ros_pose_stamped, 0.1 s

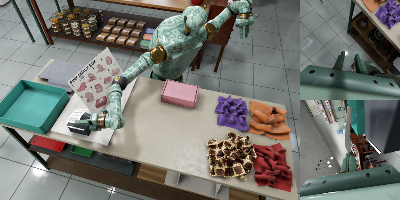R 338 -872 963, -57 -82 -6, 3 6 -100, 0. L 372 371 1024, 46 -13 -88, -26 -97 1, 30. Base. Camera 1058 -894 1927, -51 35 -78, 56 83 0
right_pose: {position: {x: 0.3376, y: -0.8719, z: 0.9630}, orientation: {x: -0.216, y: -0.697, z: 0.651, w: 0.209}}
right_gripper: {position: 0.0000}
left_pose: {position: {x: 0.3721, y: 0.3709, z: 1.0238}, orientation: {x: 0.961, y: -0.124, z: 0.244, w: 0.036}}
left_gripper: {position: 0.0300}
base: {forward: 0.0000, left: 0.0000, turn_left: 0.000}

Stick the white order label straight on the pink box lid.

right_pose: {position: {x: 0.3348, y: -0.8697, z: 0.9805}, orientation: {x: -0.218, y: -0.696, z: 0.652, w: 0.209}}
right_gripper: {position: 0.0009}
left_pose: {position: {x: 0.3719, y: 0.3711, z: 1.0238}, orientation: {x: 0.961, y: -0.124, z: 0.245, w: 0.036}}
